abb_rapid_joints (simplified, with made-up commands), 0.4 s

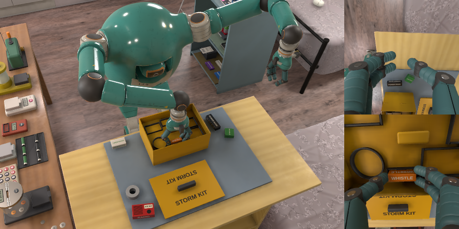R joints 134 46 -98 101 106 -73 -11, 479 -24 810, -1 -1 -100, -1 100 -1, 43, tips 0 -31 146, 12 29 146, -12 31 147. L joints 119 115 -78 110 -72 95 23, 416 455 927, 0 1 -100, 100 0 0, 19, tips 0 19 145, 12 -18 146, -12 -17 147. Torso joints 334. Base. Camera 1184 -361 1893, -59 26 -76, 37 93 3
T_ROB_R: MoveAbsJ [134.1,46.0,-98.3,101.4,105.6,-72.5,-11.3], v10, fine, tool0;
T_ROB_R: g_MoveTo 43.4;
T_ROB_R: Set_thumb [0.0,-30.7,145.8];
T_ROB_R: Set_index [11.5,29.0,146.1];
T_ROB_R: Set_middle [-11.5,30.7,147.2];
T_ROB_L: MoveAbsJ [119.1,114.7,-77.9,109.5,-72.3,95.5,22.8], v10, fine, tool0;
T_ROB_L: g_MoveTo 19.3;
T_ROB_L: Set_thumb [0.0,18.7,145.0];
T_ROB_L: Set_index [11.5,-18.0,146.2];
T_ROB_L: Set_middle [-11.5,-17.4,146.6];
Set_torso [334.4];
Set_base [0.0,0.0,0.0];

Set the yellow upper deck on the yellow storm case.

T_ROB_R: MoveAbsJ [136.4,46.9,-98.1,101.8,107.4,-73.2,-11.3], v60, fine, tool0;
T_ROB_R: g_MoveTo 49.6;
T_ROB_R: Set_thumb [0.0,-33.7,145.8];
T_ROB_R: Set_index [11.5,32.0,146.1];
T_ROB_R: Set_middle [-11.5,33.7,147.2];
T_ROB_L: MoveAbsJ [119.1,114.6,-78.0,109.5,-72.4,95.4,22.8], v10, fine, tool0;
T_ROB_L: g_MoveTo 19.5;
T_ROB_L: Set_thumb [0.0,18.8,144.9];
T_ROB_L: Set_index [11.5,-18.1,146.2];
T_ROB_L: Set_middle [-11.5,-17.7,146.7];
